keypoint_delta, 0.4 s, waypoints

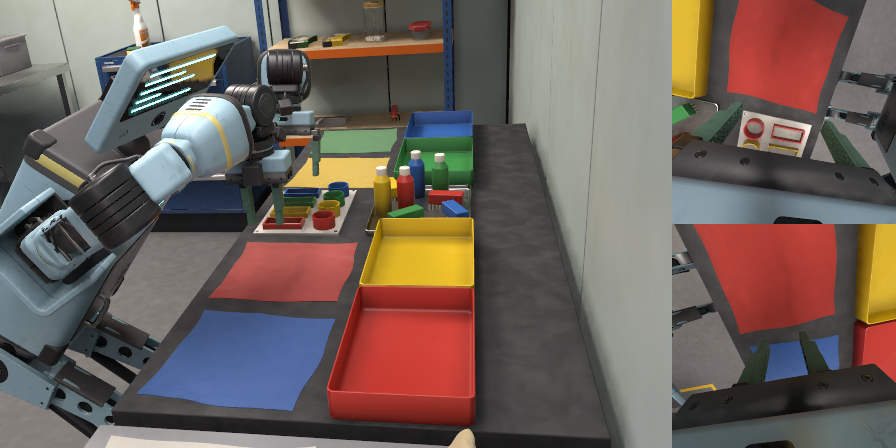R -167 462 1129, 1 100 0, 98 -1 -18, 42. L -139 443 1337, -7 98 -19, -99 -4 16, 110. Base. Camera 618, -3 39 92, 100 8 0

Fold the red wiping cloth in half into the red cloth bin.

R500500500 L500524465517510552516500545
